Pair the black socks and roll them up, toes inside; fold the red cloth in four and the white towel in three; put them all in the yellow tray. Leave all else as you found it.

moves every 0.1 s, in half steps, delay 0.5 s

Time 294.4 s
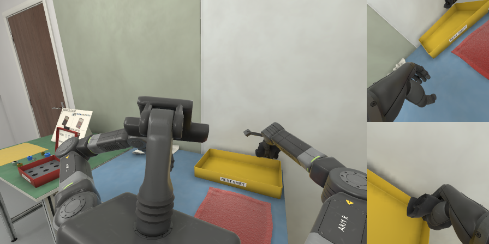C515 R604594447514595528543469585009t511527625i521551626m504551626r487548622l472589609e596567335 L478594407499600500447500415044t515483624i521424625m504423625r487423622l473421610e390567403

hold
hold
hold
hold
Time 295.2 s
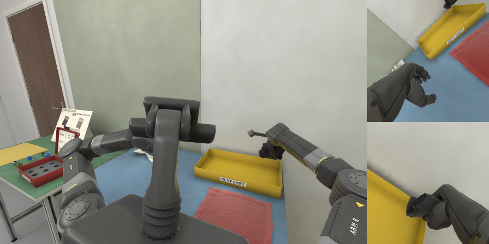C515 R606594445515595527544469585009t511527625i521551626m504551626r487548622l472589609e599568333 L481594406500600500446500416044t515483624i521424625m504423625r487423622l473421610e393567402

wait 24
R500500498
R498508500498500502500
R494520503494500503500
R491538507490500505500
R489554509489500507500
R489562509487500507500
R489560507487500507500
R490554503488502505500
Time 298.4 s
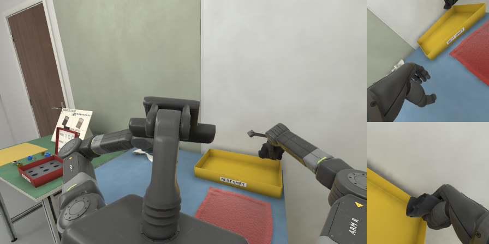C515 R606596446514595526544470585009t511527625i521551626m504551626r487548622l472589609e599568334 L481594406500600500446500416044t515483624i521424625m504423625r487423622l473421610e393567402

R496548498492502503500
R498542496494500503500
R502536496496500502500e495512507
R500524498498500502500
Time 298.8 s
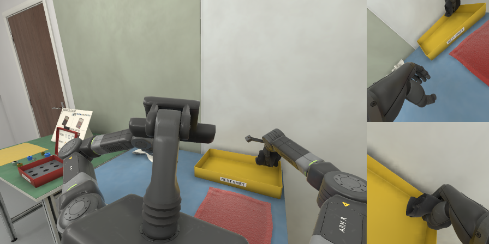C515 R604607448509598518545480587009t511527625i521551626m504551626r487548622l472589609e596572338 L481594406500600500446500416044t515483624i521424625m504423625r487423622l473421610e393568402

R500514498498500502500
hold
hold
hold
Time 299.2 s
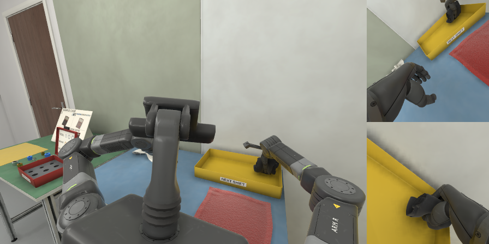C515 R602618448506599512545486588009t512527625i521551626m504551626r487548622l472589609e594577341 L481594406500600500446500416044t515483624i521424625m504423625r487423622l473421610e393567402

R500500498
hold
hold
hold
